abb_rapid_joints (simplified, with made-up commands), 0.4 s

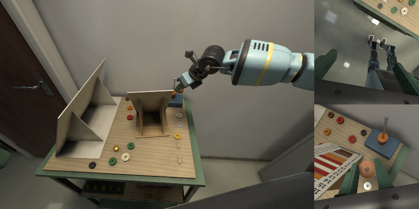R joints 116 48 -103 97 -98 53 27, 604 -225 208, 49 24 -84, 44 -90 0, 30. L joints 151 59 -91 132 -47 102 -103, 260 239 388, 0 0 -100, 0 -100 0, 110. Torso joints 483. Base. Head -12 43. Camera 139 -17 561, 72 -15 -68, -21 -98 0
T_ROB_R: MoveAbsJ [116.0,48.1,-103.3,96.8,-98.1,53.4,26.7], v10, fine, tool0;
T_ROB_R: g_MoveTo 29.9;
T_ROB_L: MoveAbsJ [150.7,59.3,-91.2,131.5,-47.2,101.9,-103.4], v10, fine, tool0;
T_ROB_L: g_MoveTo 110.0;
Set_torso [483.4];
Set_base [0.0,0.0,0.0];
Set_head [-11.9,42.8];

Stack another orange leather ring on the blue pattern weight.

T_ROB_R: MoveAbsJ [114.7,34.8,-101.5,72.0,-95.1,56.6,26.3], v300, fine, tool0;
T_ROB_R: g_MoveTo 26.6;
T_ROB_L: MoveAbsJ [150.9,59.2,-91.1,131.5,-47.0,101.9,-103.3], v10, fine, tool0;
Set_base [0.0,0.1,0.0];
